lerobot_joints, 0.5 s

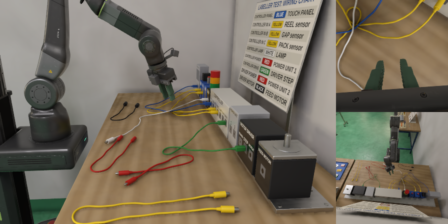R joints -3 23 98 19 42 -47, 524 9 978, 30 23 -92, 61 -79 0, 28. Torso joints 432. Base. Camera 455 -1025 1242, 6 95 -30, 100 -7 -1
{"j1.pos": -2.7, "j2.pos": 22.6, "j3.pos": 97.8, "j4.pos": 19.1, "j5.pos": 42.4, "j6.pos": -47.1, "grip.pos": 26, "t1.pos": 432.1, "forward.pos": 0.0, "left.pos": 0.0, "turn_left.pos": 0.0}

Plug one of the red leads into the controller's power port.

{"j1.pos": 15.6, "j2.pos": 20.9, "j3.pos": 102.3, "j4.pos": 25.3, "j5.pos": 53.9, "j6.pos": -88.8, "grip.pos": 26, "t1.pos": 432.0, "forward.pos": 0.0, "left.pos": 0.0, "turn_left.pos": 0.0}
